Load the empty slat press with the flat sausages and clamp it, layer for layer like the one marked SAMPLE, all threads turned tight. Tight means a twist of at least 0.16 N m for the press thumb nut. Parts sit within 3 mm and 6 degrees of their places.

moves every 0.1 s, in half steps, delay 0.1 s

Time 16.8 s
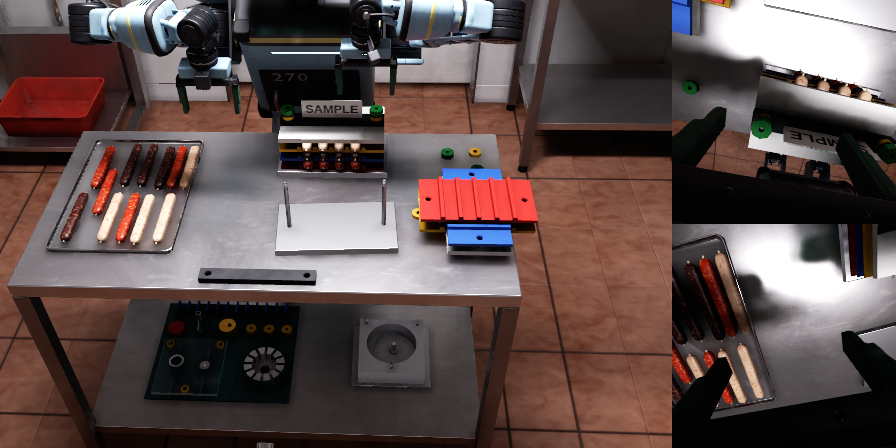C544 R418754614500600499600500494110e349714647 L509751622500600501400500505110e584709627

hold
R500492500e500522485 L500492500e497512488
R501476502498500501500e504550462 L501476502498500501500e492522475
R500462500e511558452 L500462500e488518470
R500456500e519546458 L500456500e486506476
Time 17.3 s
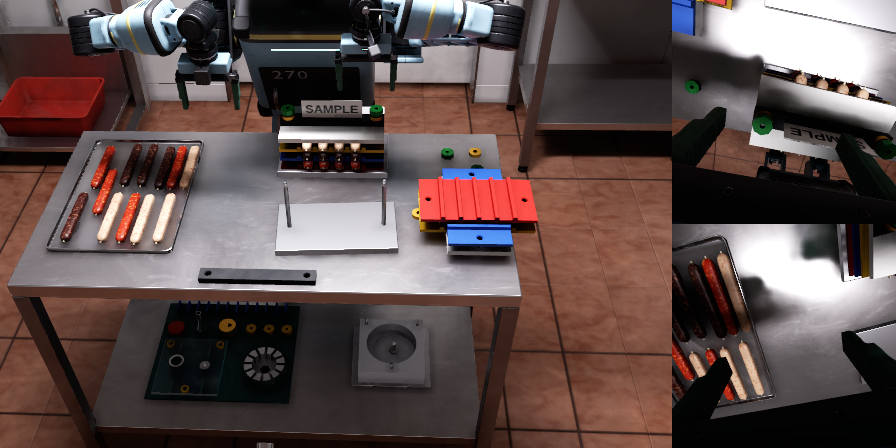C544 R418749615500600498600500494110e351722640 L509746622500600500400500505110e583712624

R502462499e521526472 L500462500e486500482
R502480499 L500480500502500499500e488508486
R499496498502500499500 L499498498e489522485
hold
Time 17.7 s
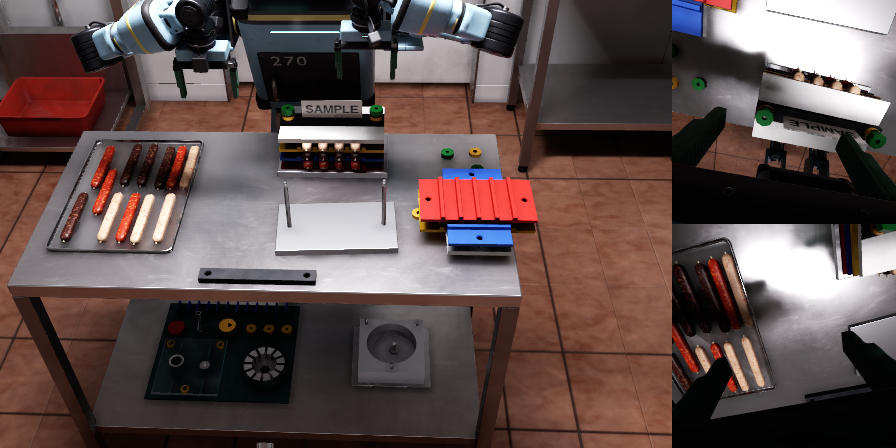C544 R418744614500600499600500494110e353725637 L509741622500600501400500505110e580715620

R499498498
hold
hold
B500501501
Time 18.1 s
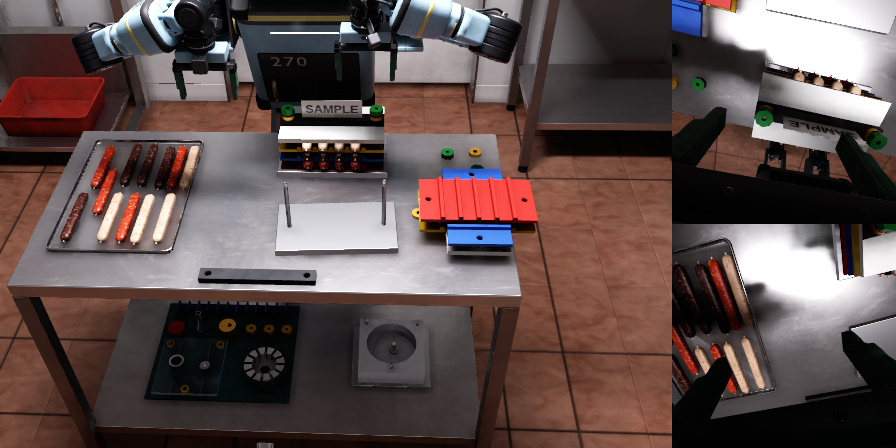C544 R418744614501600499600499494110e353725637 L509741622500600500400500505110e580715620

B500504503
L502500499 B500509507
B499515512
B499521516
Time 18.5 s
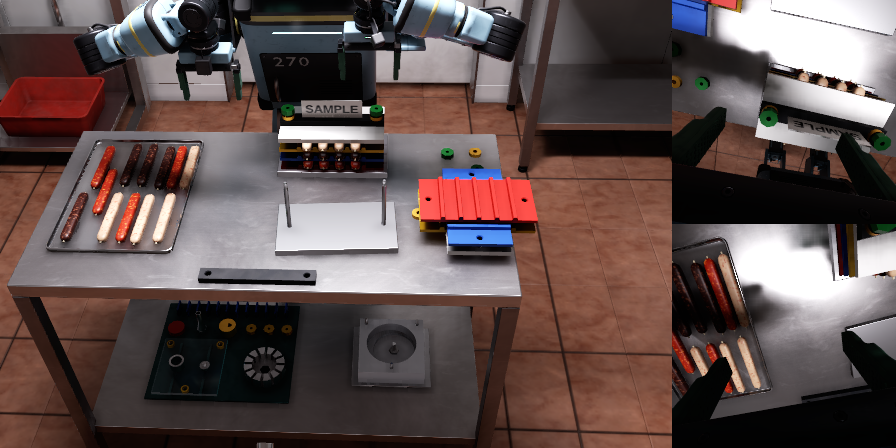C544 R423744613501600499600499496110e358725634 L514741622500600500400500503110e585715622

B498525519
B498529522
R501500502 B498532525
B498535527
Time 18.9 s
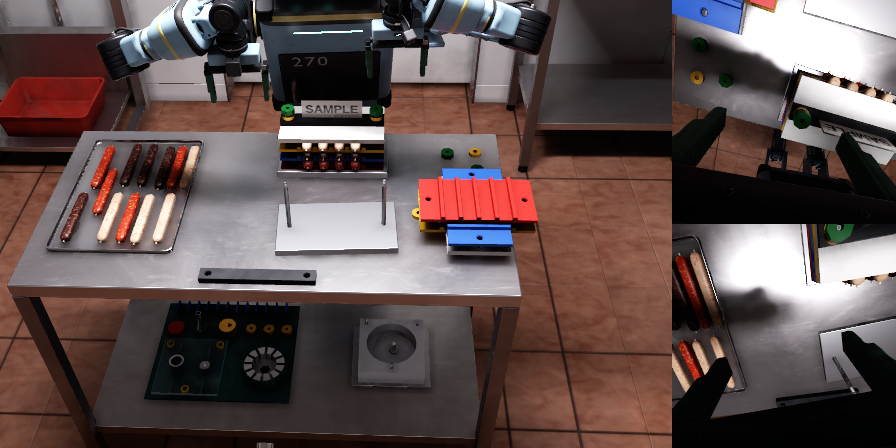C544 R442744610501600499600499502110e375725627 L531741625500600500400500497110e603715629

B498536529
B498536529
B497536528
B497535527
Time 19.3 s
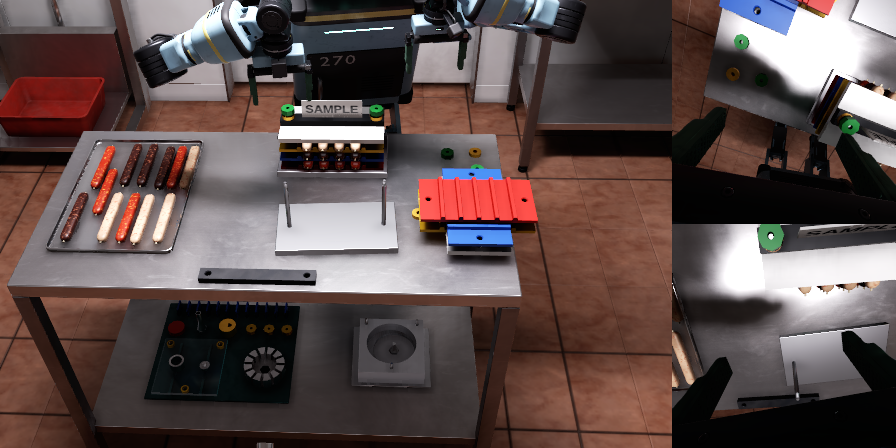C544 R466744608501600499599499511110e398725619 L554741631500600500401500488110e625715641

B498533526
B498529523
B499526520
B499522517
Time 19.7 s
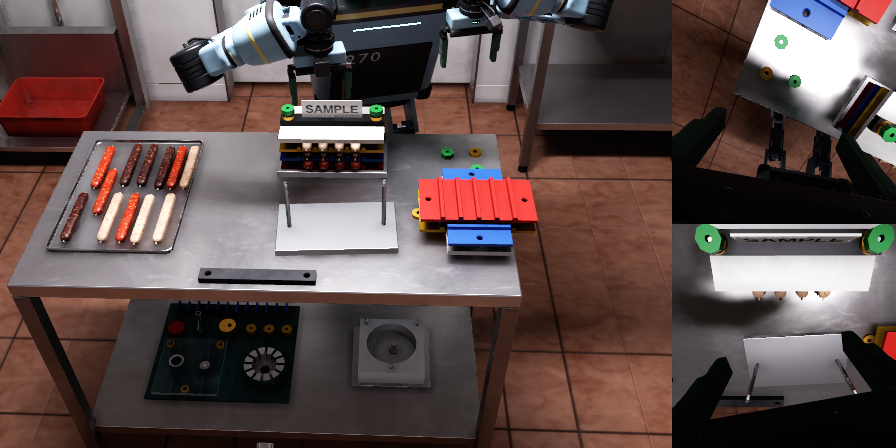C544 R487744608501600499598500518110e418725614 L573741637500600500402500481110e642715652

B499517514
B499512510
B500506505
hold
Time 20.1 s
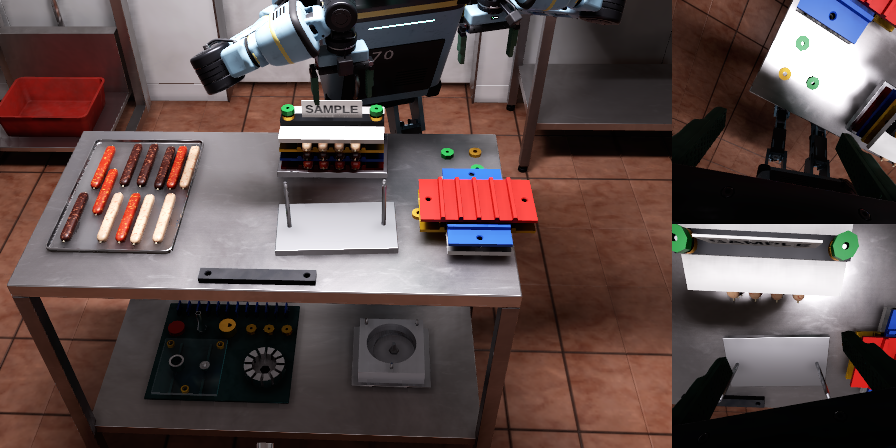C544 R495744608501600499598500521110e426725612 L581741640500600500402500478110e649715657

hold
hold
hold
hold
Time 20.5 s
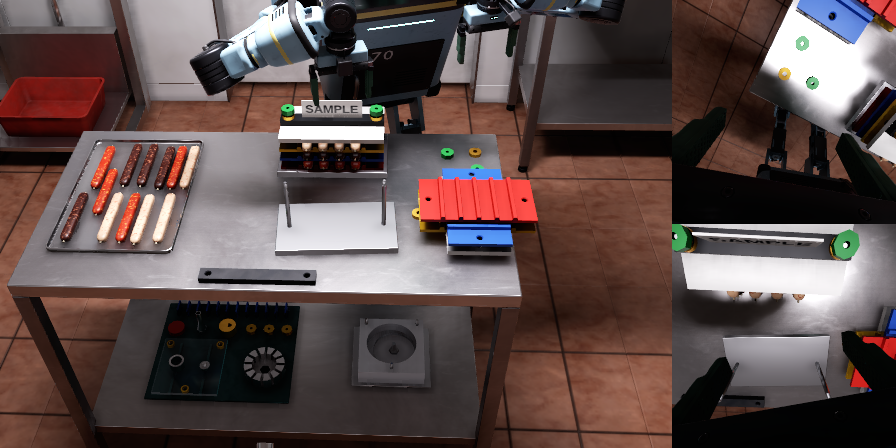C544 R495744608501600499598499521110e426725612 L580741640500600500402500478110e649715657

R525510488e513486495 L530500488e522492528
R550522475e530472490 L561500475e541488557
R577532466500502500500e548456485 L594500466e551482578
R594538460500506500500e564450482 L611502459e549478588
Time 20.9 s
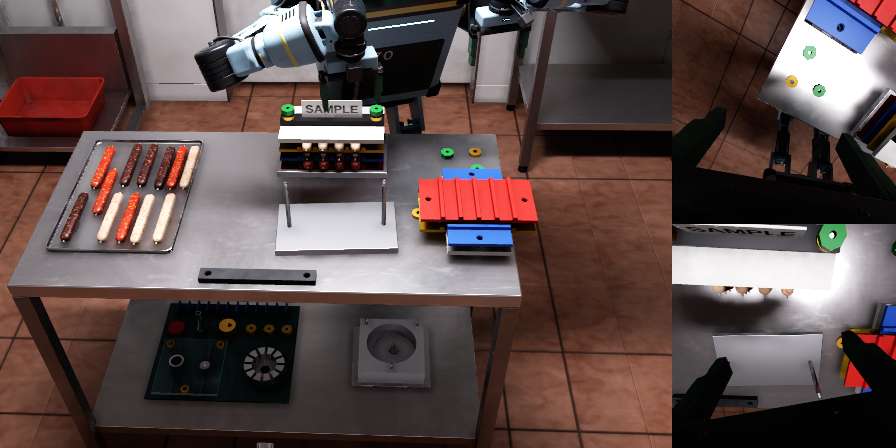C544 R505749604501600500598499520110e432720610 L592741635500600501402500478110e656713667

R600540453500508500500e580466478 L617500454e540482581
R599544451500512500500 L617502454500496500500e530504559
R601542450497514499500 L617498452497490499500e523516540
R601546452499516498500 L614500456499488498500e518520529
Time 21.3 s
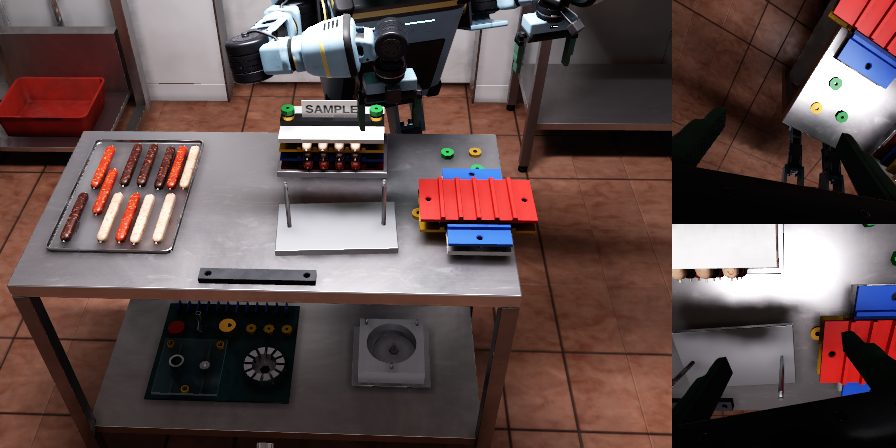C544 R526757593500600500599500512110e451716605 L617741625499600500403499475110e664713681

R601544452500516500500 L591498465499492498500
R601542452500516500500 L567496475499496498500e505502511
R600544455500514500500 L535500486e500494506
R600542455497514499500 Le499494503
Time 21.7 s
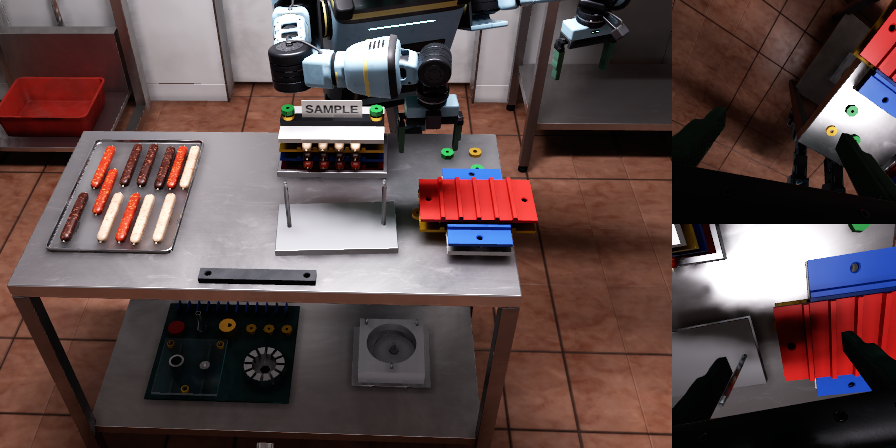C544 R547767583499600501600501501110e474720603 L632741620500600500404500471110e665714684

R597538456497510499500
R589538459499508498500 L498500501
R576530465
R560526471
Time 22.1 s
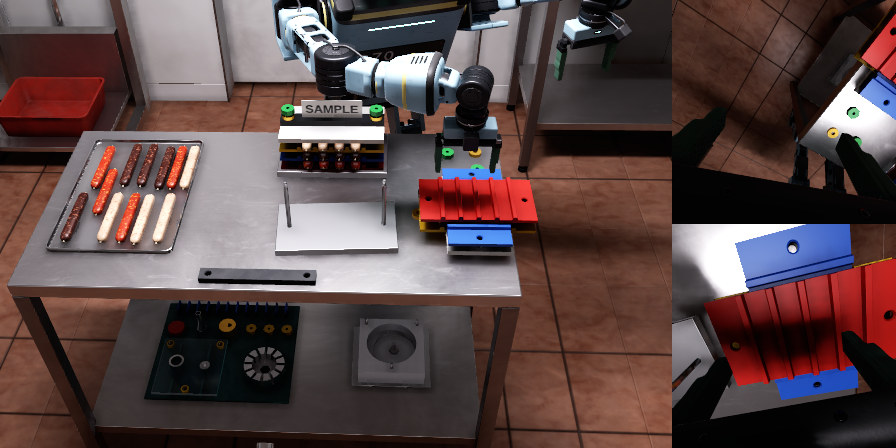C544 R566774574500600500600500495110e497725608 L632741620500600500404500471110e665713684

R536516483
hold
hold
hold
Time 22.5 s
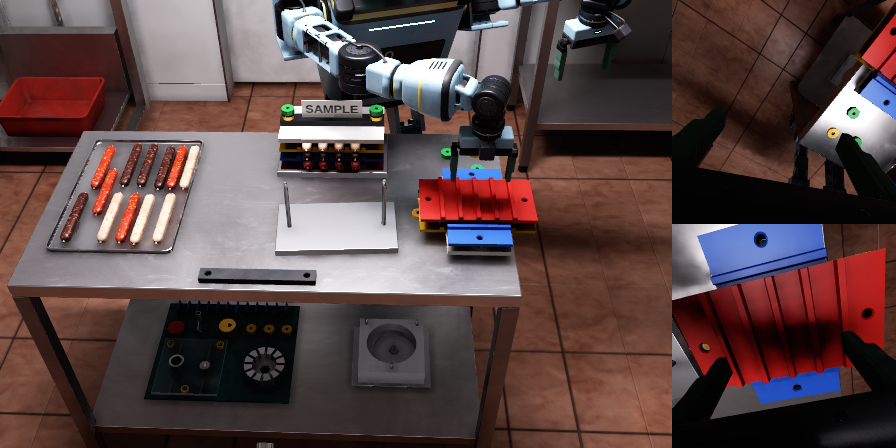C544 R571776572500600500600500495110e505727611 L632741620500600500404500471110e665713684

R498522501
R499544503
R499554503
R498548501
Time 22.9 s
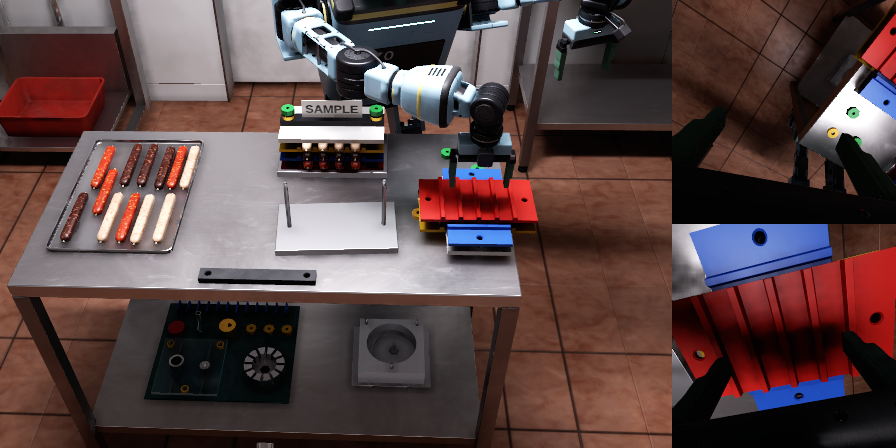C544 R571784573500600500600500495110e503731610 L632741620500600500404500471110e665713684

R498540501
R499532503
R501518502
R500506500500502500460
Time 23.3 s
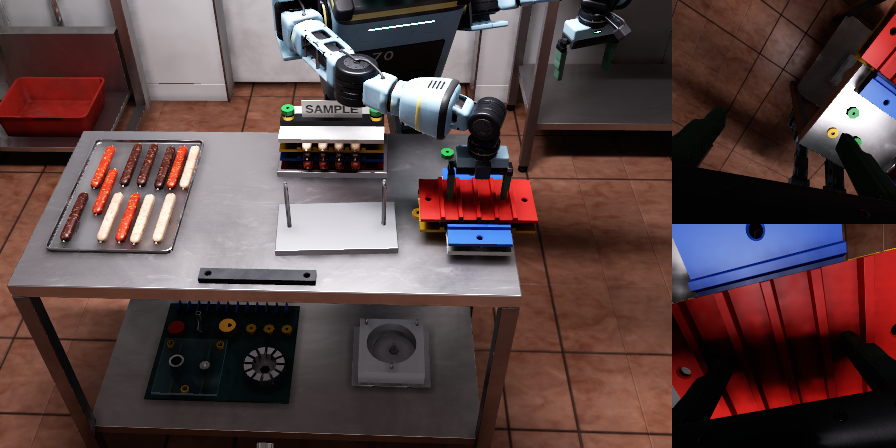C544 R570791573500600500600500495110e503734610 L632741620500600500404500471110e665713684

R500502500
R500504500
hold
hold
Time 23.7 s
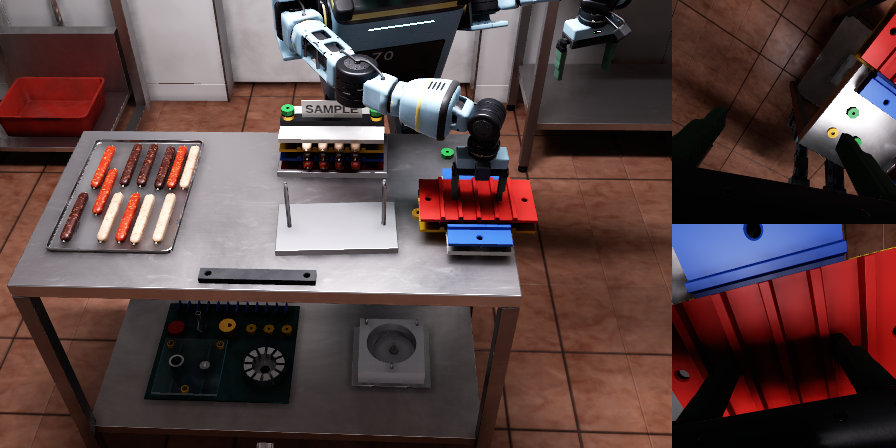C544 R570791573500600500600500494091e503734610 L632741620500600500404500471110e665713684

hold
R500500500
R500488500
R497470499
R486438497
R471410497
R448400495500498500500
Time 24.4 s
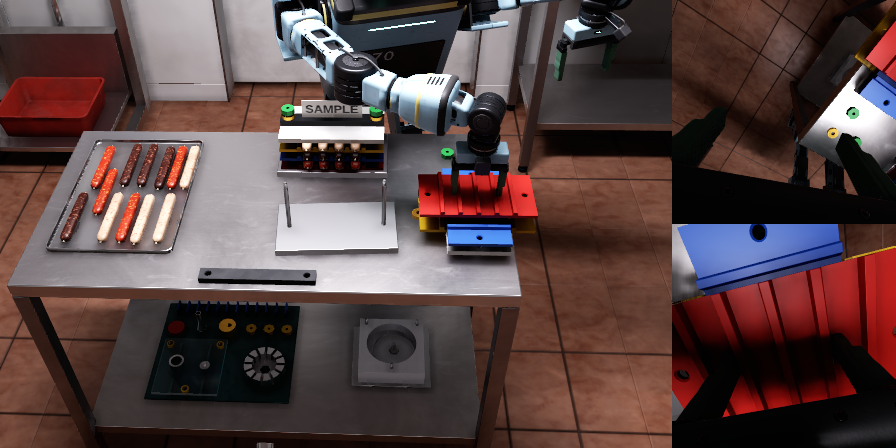C544 R569784573500600500600500494091e501731609 L632741620500600500404500471110e665713684

R431402494
R413414494500498500500
R402428493 L500500500
R389448491503496501500
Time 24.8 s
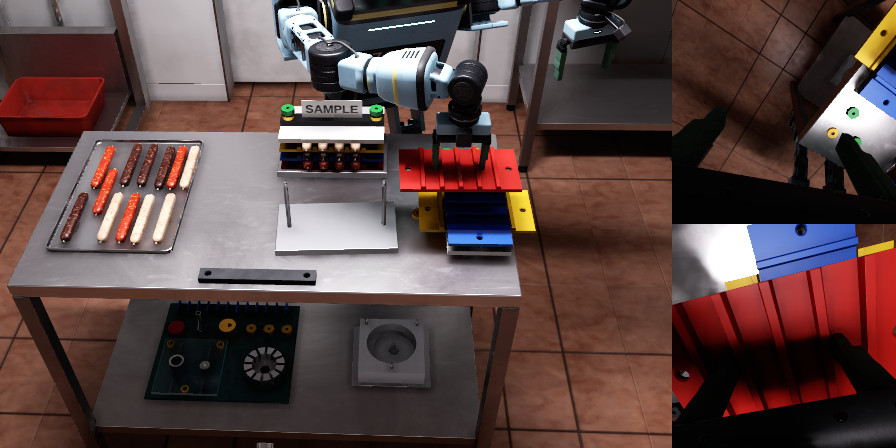C544 R553763571500600499600500496091e481719604 L632741620500600500404500471110e665713684

R382468492503494501500e389482493
R379488493
R377500494500498500500
R377512494
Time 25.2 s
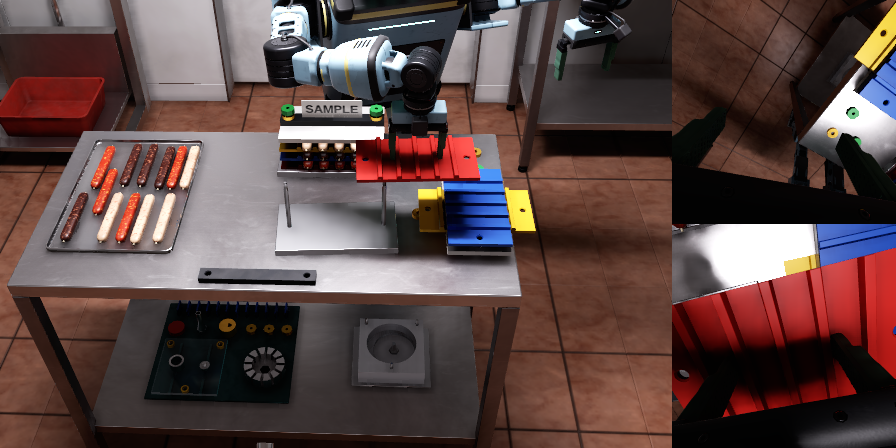C544 R527757570500600500600500498091e456717604 L632741620500600500404500471110e665713684

R379516493
R380522493
R388524496
R409520498e431510526
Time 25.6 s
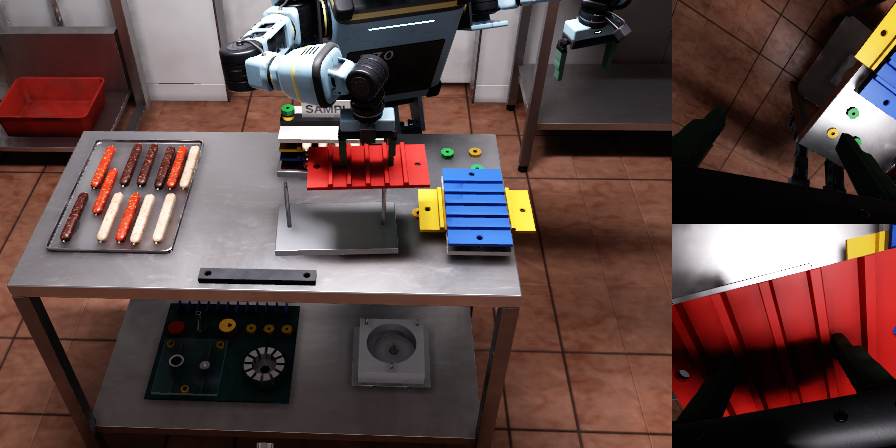C544 R501761568500600500600500499091e434722609 L632741620500600500404500471110e665713684

R434514497
R467506498
hold
hold
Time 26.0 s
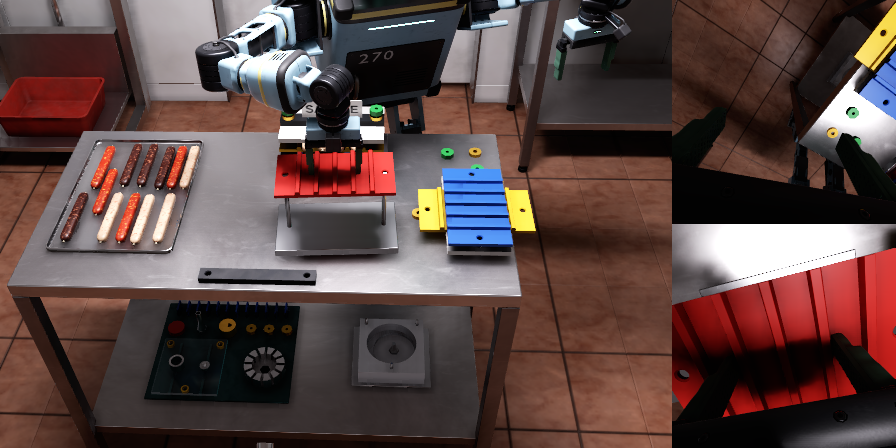C544 R489764568500600500600500499091e427723612 L632741620500600500404500471110e665713684

hold
R500512500
R500526500501500502500
R500534500
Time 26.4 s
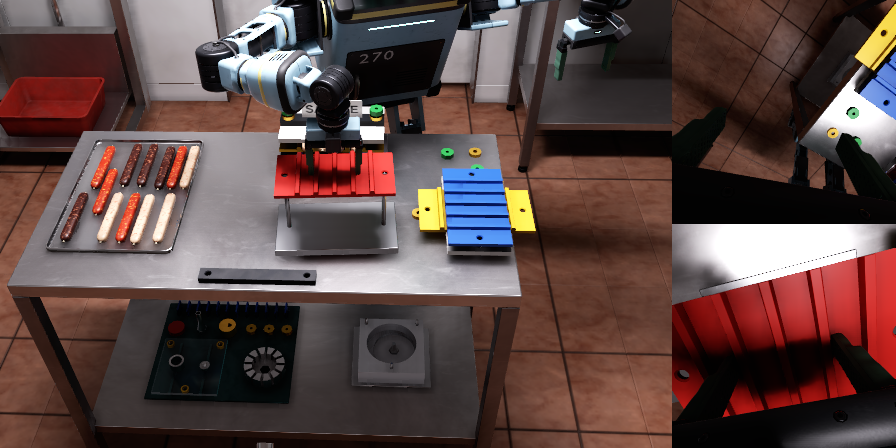C544 R489766568500600500600500499091e427724612 L632741620500600500404500471110e665713684

R502534499
R500544500
R500558500
R501574502
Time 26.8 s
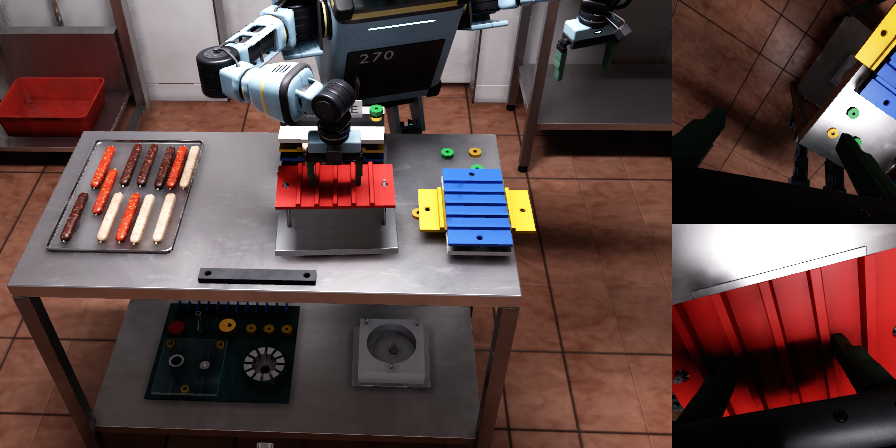C544 R489776567499600500600501499091e427729611 L632741620500600500404500471110e665713684

R501584502
R499586503e498532501
R500578500e502528499
R500560500e502522499
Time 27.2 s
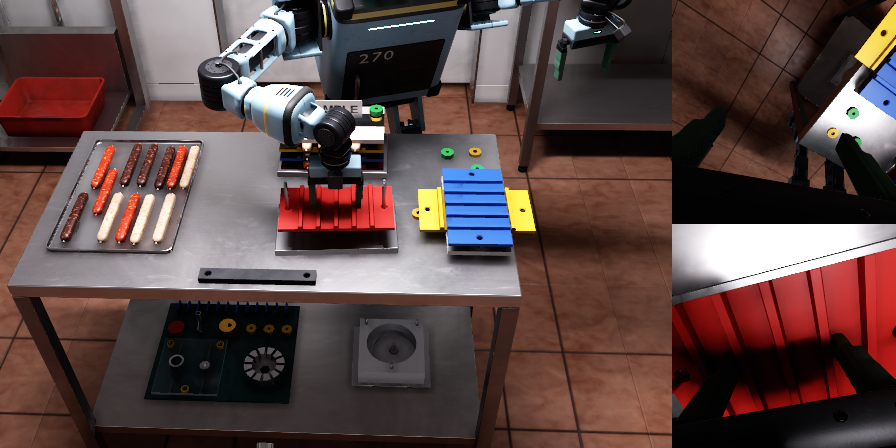C544 R489794567499600500600501499091e427736611 L632741620500600500404500471110e665713684

R501542502
R501516502
R501506502502500499510
R498502501502500499509
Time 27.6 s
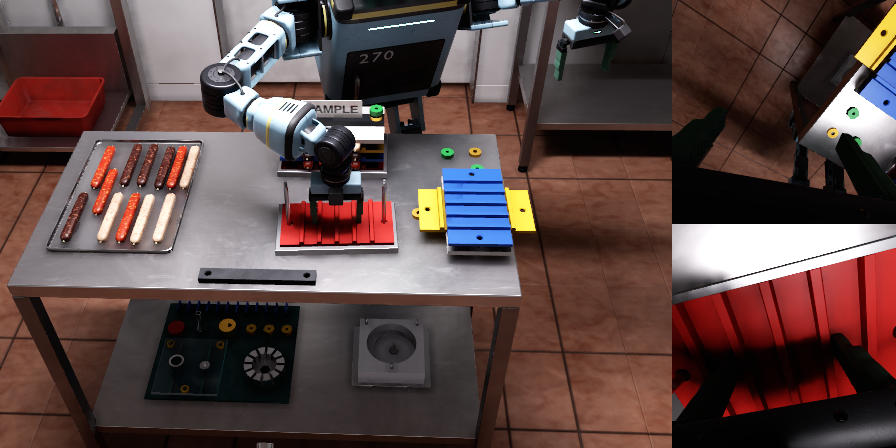C544 R490801567499600500600501499092e427738611 L632741620500600500404500471110e665713684

hold
R500500500
R500498500
R500484500
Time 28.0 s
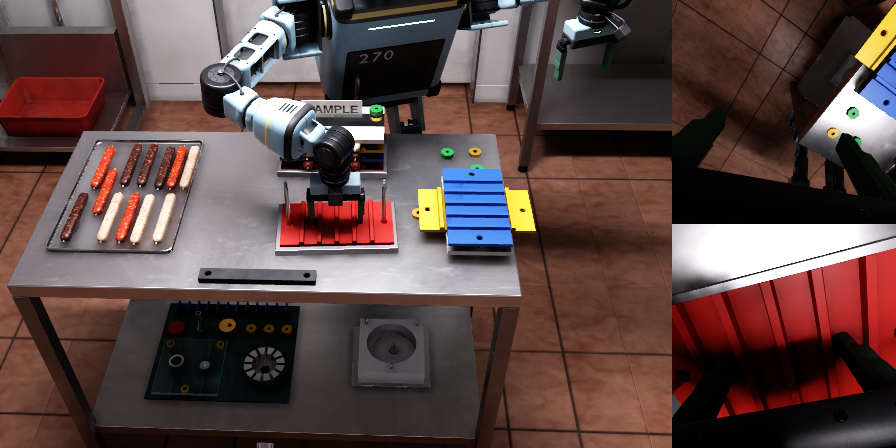C544 R489802567500600501600500499100e427739611 L632741620500600500404500471110e665713684

R497466503500502500500
R482446518500514500500
R461434536498530501460
R433436553498550501460
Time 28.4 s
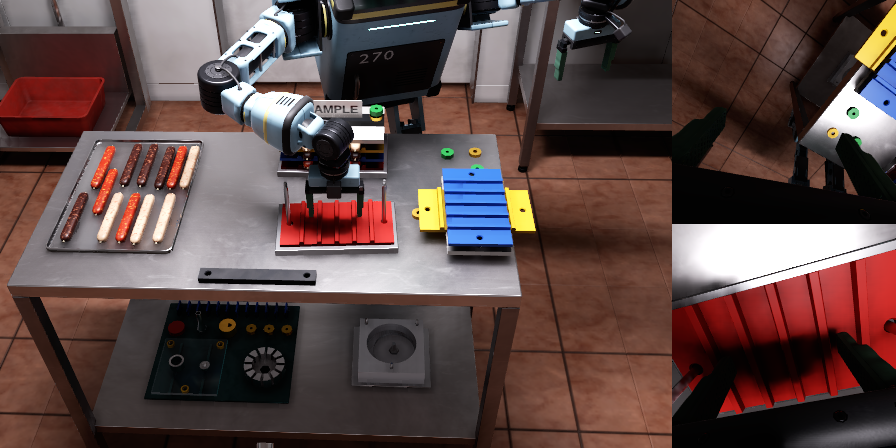C544 R487793570500600500600500491100e421734614 L632741620500600500404500471110e665713684

R412446566500564500460
R398462568503572501460
R390474564503574501465
R385484562500576500500
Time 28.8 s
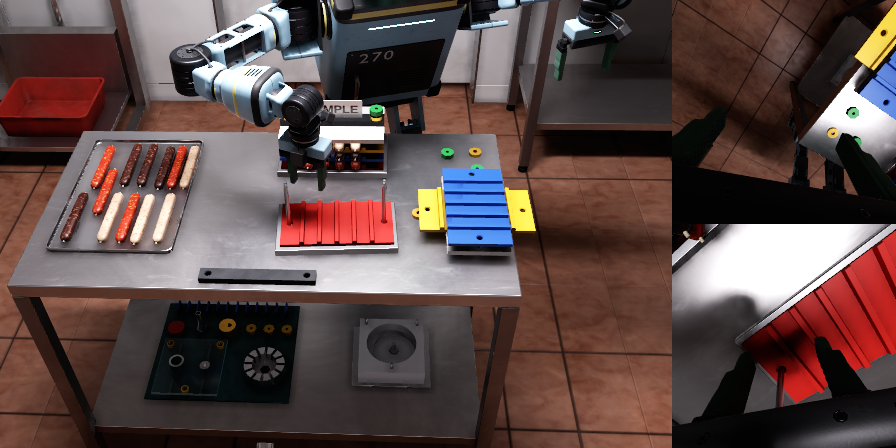C544 R467783584500600500584500446046e402732631 L632741620500600500404500471110e665713684

R383490558500576500500
R380496555500576500500
R379502554503576501500
R380506551503574501500
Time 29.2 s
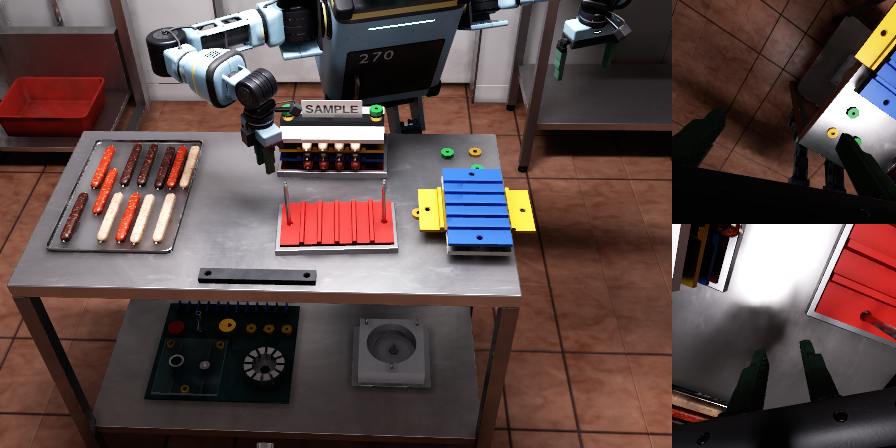C544 R445781595500600500549500413032e390733649 L632741620500600500404500471110e665713684

R379510547501572502500
R378512545501572502500e477512607
R378514545501572502500e485514601
R379516543500570500500e493516589
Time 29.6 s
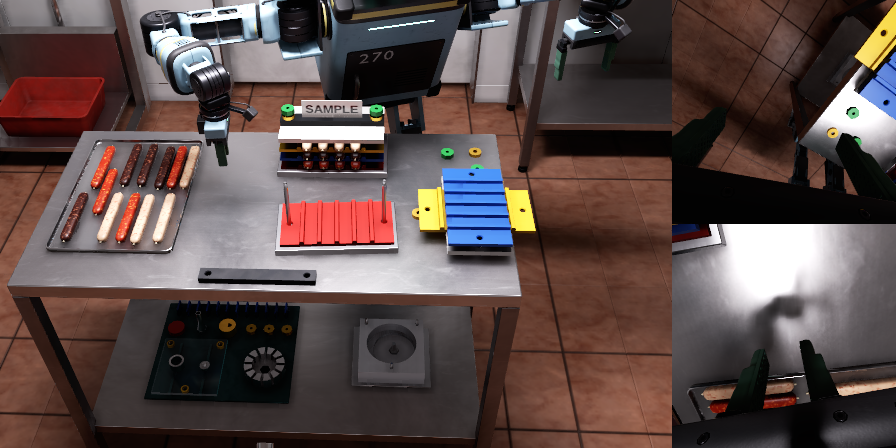C544 R415783607501600501488501401032e383736679 L632741620500600500404500471110e665713684

R379516543498568501500
R377520544501570502500
R379520543501568502500e504502559
R379518543501568502500e506510545
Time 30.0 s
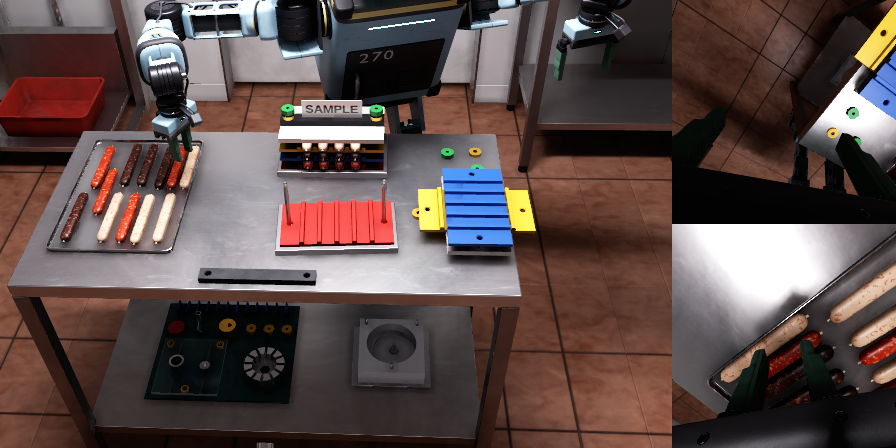C544 R392786615501600500445501416032e383737691 L632741620500600500404500471110e665713684

R378518545501568502500
R379518547499566503500
R379516547499566503500e503504518
R380516549501566502500e501502508
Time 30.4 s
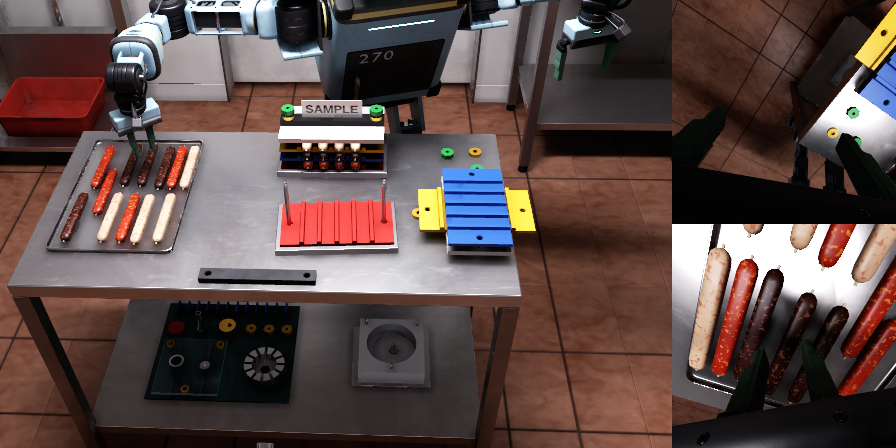C544 R363791626501600500409500459032e384738701 L632741620500600500404500471110e665713684

R388514548501560502500e499502498 Le501506497
R409510541501548502500e501502497
R433506532501536502500
R465498514499518503500
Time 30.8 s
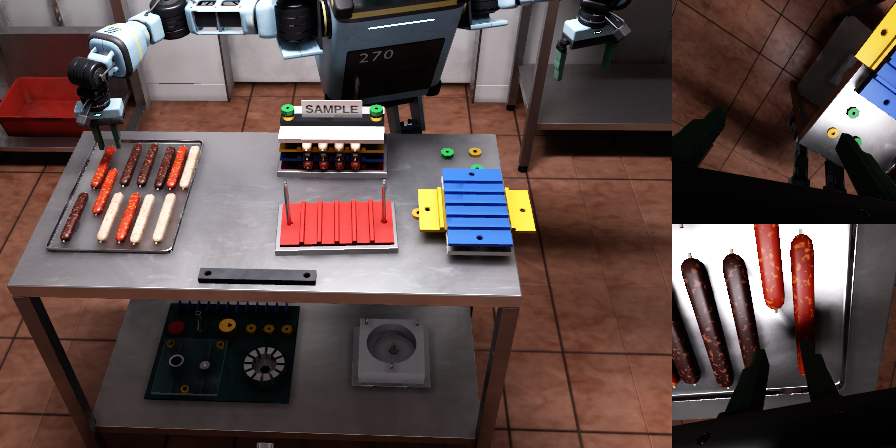C544 R341794637501600500400501500032e384739700 L632741620500600500404500471110e665714683

R489500505
R500500500501500502500
hold
hold
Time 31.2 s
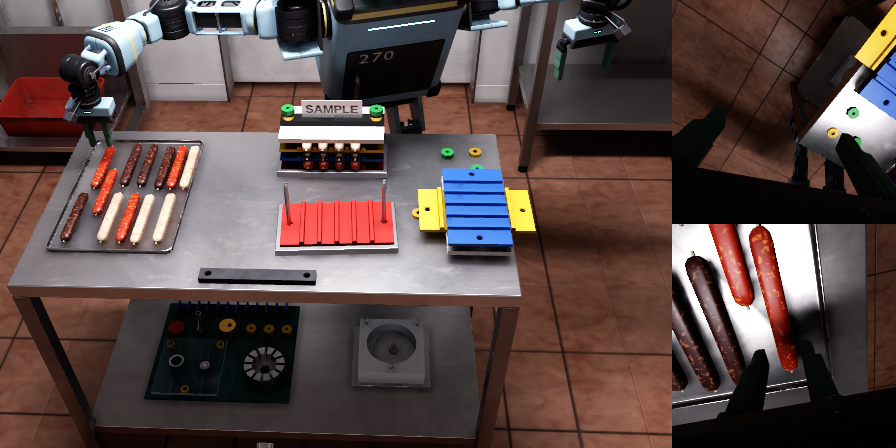C544 R338794638500600500400500505032e384738700 L632741620500600500404500471110e665714683

R501520508
R502540516500502500500
R500546517
R500542511500500500497
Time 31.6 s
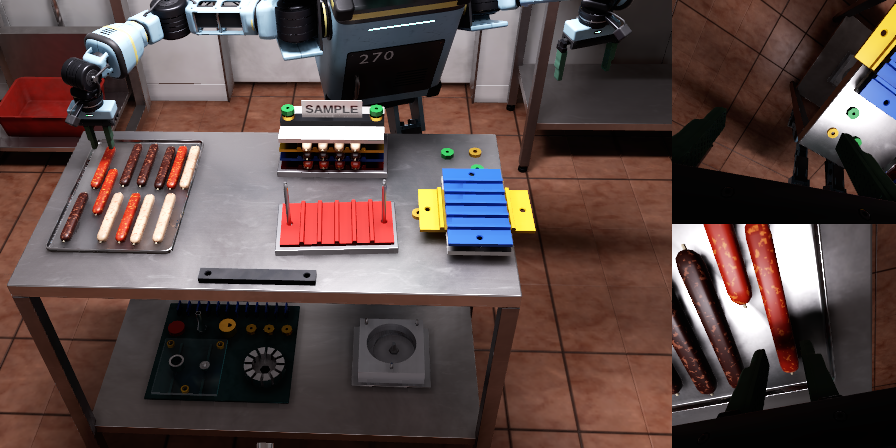C544 R338799640500600500400500506032e384739702 L632741620500600500404500471110e665714683

R500536506e501514502
R501530502500500500497
R500518500
R500508500500500500497
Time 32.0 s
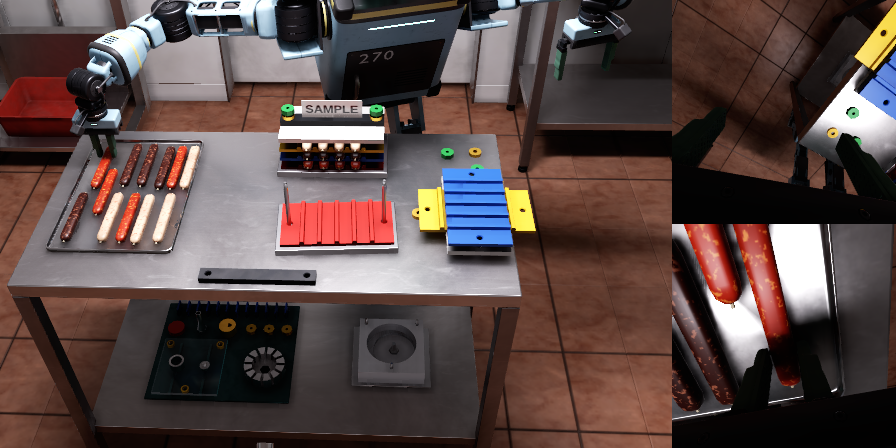C544 R338807641500600500400500506026e384741702 L632741620500600500404500471110e665714684

hold
R500502500500500500497
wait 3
R500498500
R500478500
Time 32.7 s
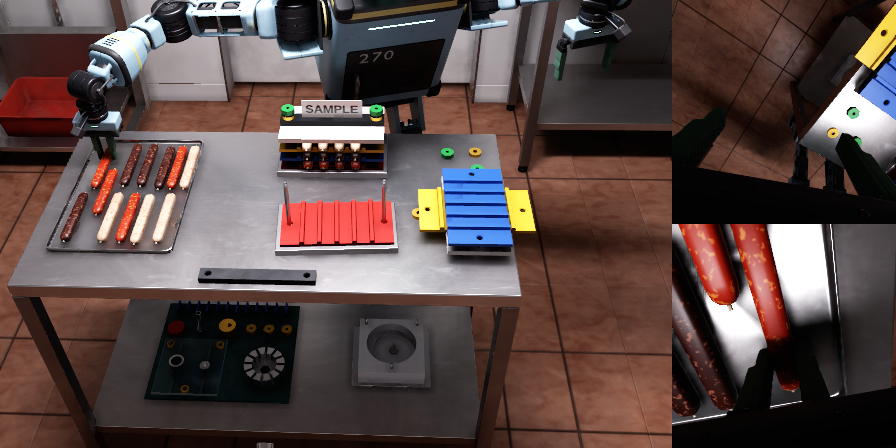C544 R338807641500600500400500506023e384741702 L632741620500600500404500471110e665714684

R506456498
R534442488
R566438477e502490516
R590440466e504500516
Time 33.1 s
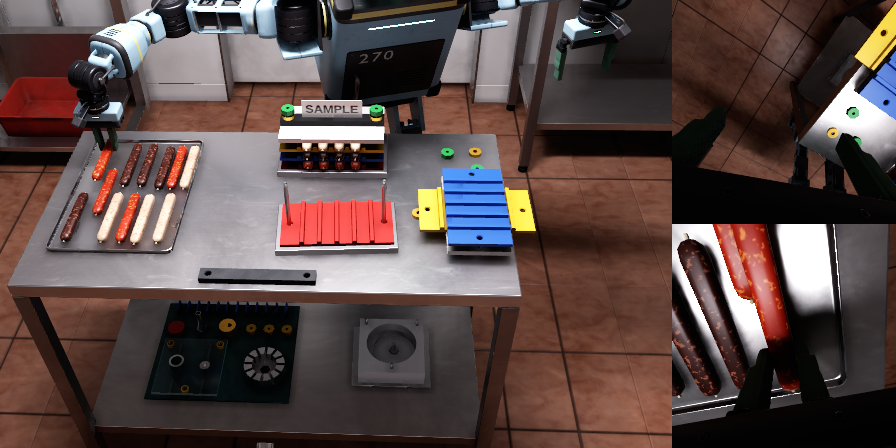C544 R345796639500600500400500506023e385739705 L632741620500600500404500471110e665714684

R601444461
R607448461
R609450460e497496486
R611452459e494502474
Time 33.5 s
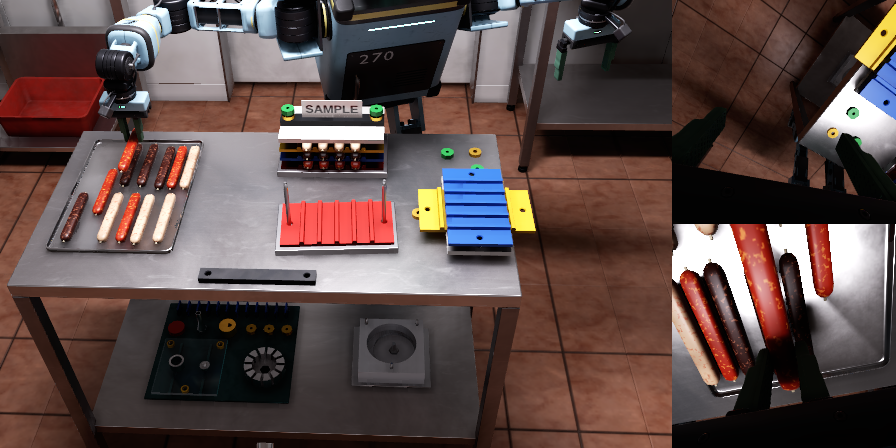C544 R368784630499600500400499506023e385738705 L632741620500600500404500471110e665714683

R610454457e492492464
R612454457499498498500e491474463
R613458458
R614460458
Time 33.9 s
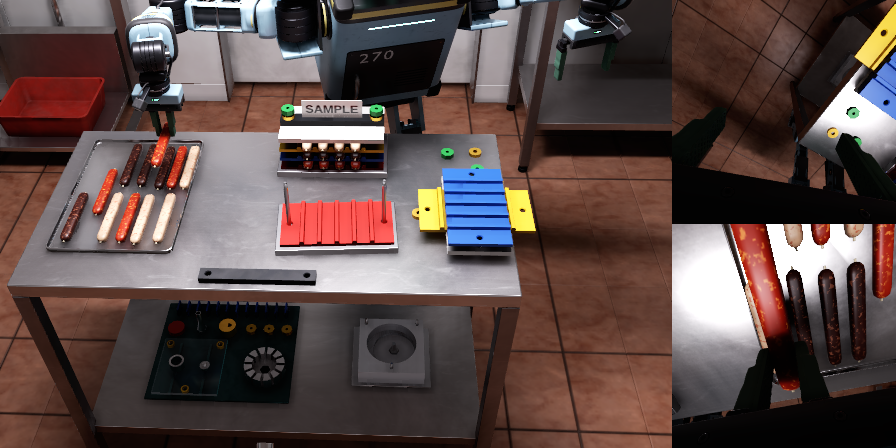C544 R392774621499600500400499505023e383734697 L632741620500600500404500471110e665714684

R613462458
R613464458
R613468458
R613472458500498500500
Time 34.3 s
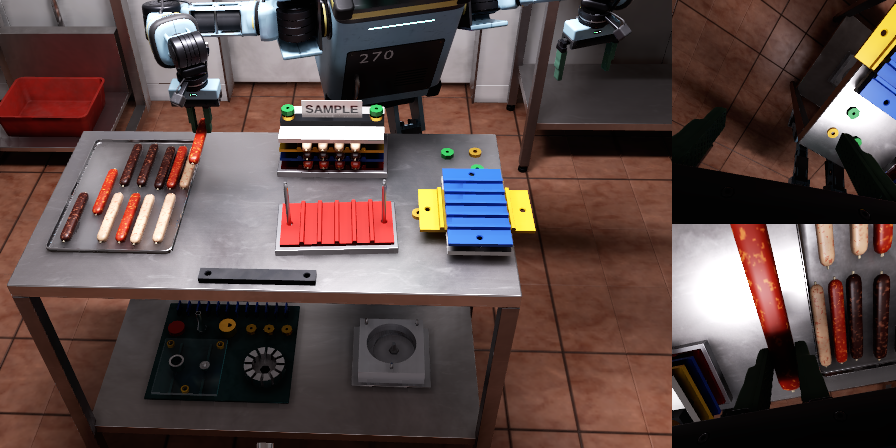C544 R416766612499600500400499505023e383732678 L632741620500600500404500471110e665714684

R615474459
R615478459
R617484459499498498500
R614494458e545488389
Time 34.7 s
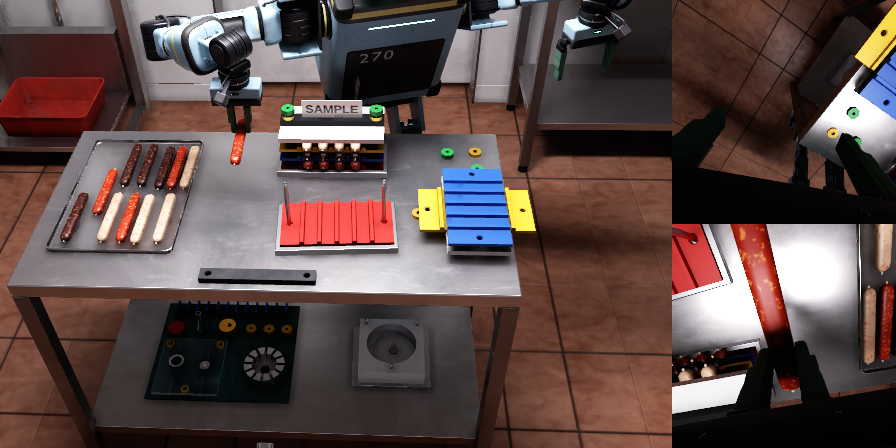C544 R441762603499600500400499503023e389732654 L632741620500600500404500471110e665714684

R616502457
R615512459500498500500
R615528459
R609542460
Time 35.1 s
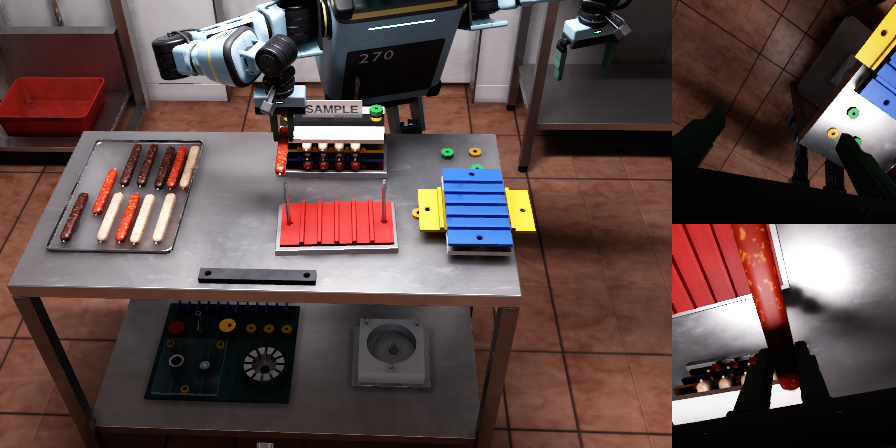C544 R467764594499600501400499502023e402731631 L632741620500600500404500471110e665714684

R603552460499498498500e572510427
R596564461e573518436
R593570458e575524441
R588576457e577528449
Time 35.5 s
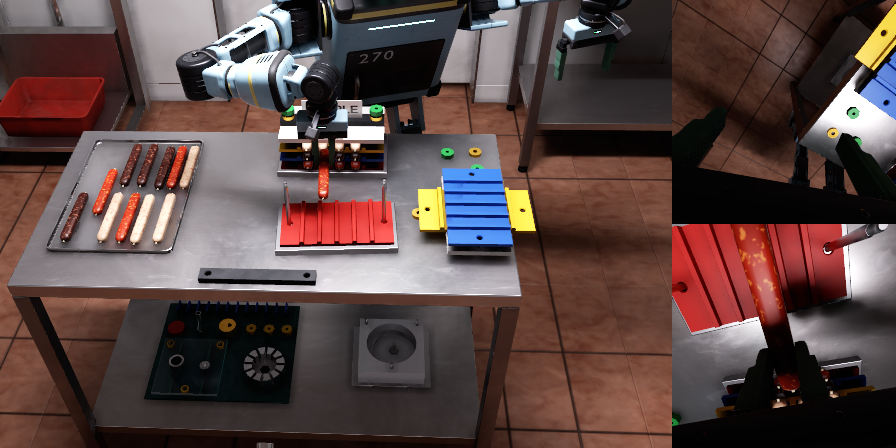C544 R486776587500600501400500501023e414733619 L632741620500600500404500471110e665714684

R582572458
R565560465
R545544473
R524522484
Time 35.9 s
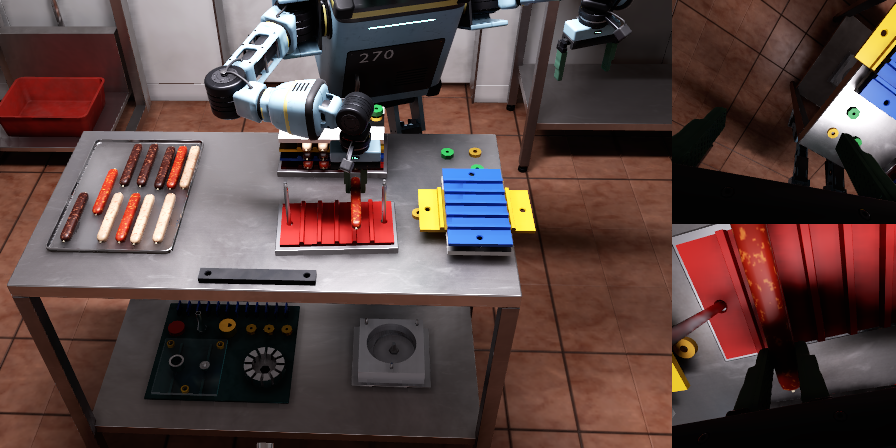C544 R503790578500600501400500501023e433740609 L632741620500600500404500471110e665714684

hold
hold
hold
R500500500
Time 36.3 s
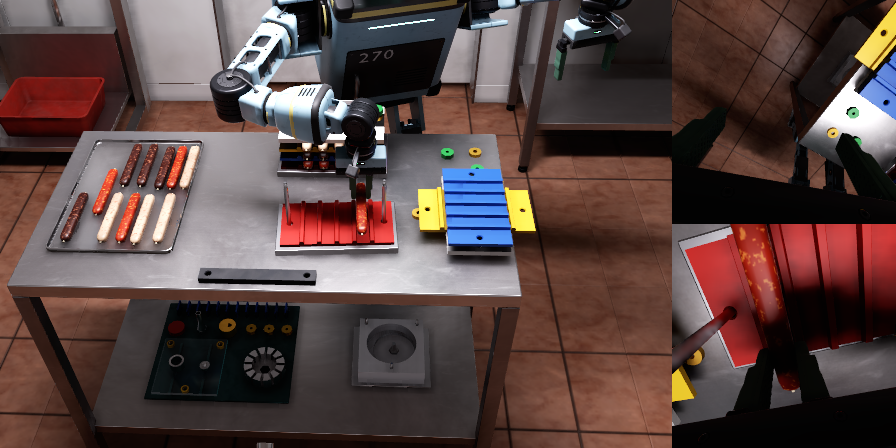C544 R504791577500600500400500501023e433740608 L632741620500600500404500471110e665714684

hold
R500510500
R503526503498498501500
R503536503
R501536502
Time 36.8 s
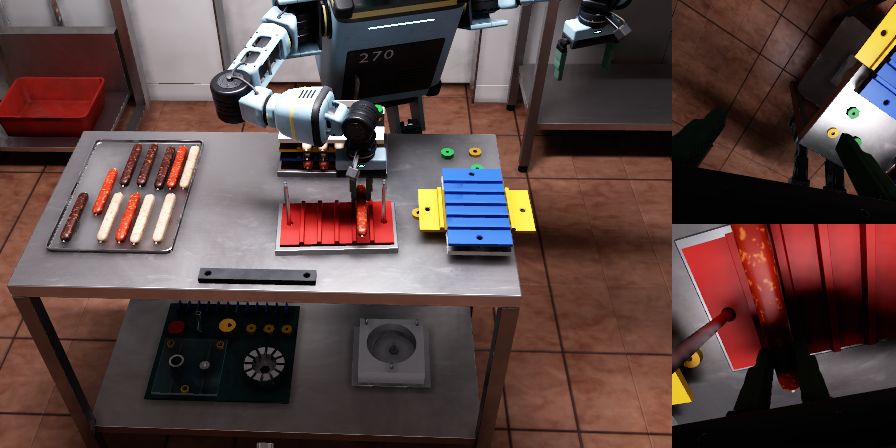C544 R504795578500600500400500500023e434743608 L632741620500600500404500471110e665714684

R500524500
R500512500
R500502500500500500505
hold
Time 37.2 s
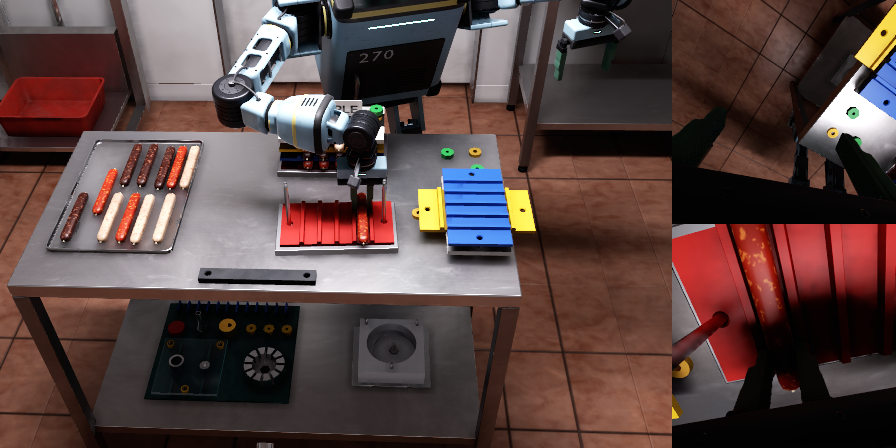C544 R504800578500600500400500500023e434744609 L632741620500600500404500471110e665714684

R500498500
hold
R500484500
R500456500
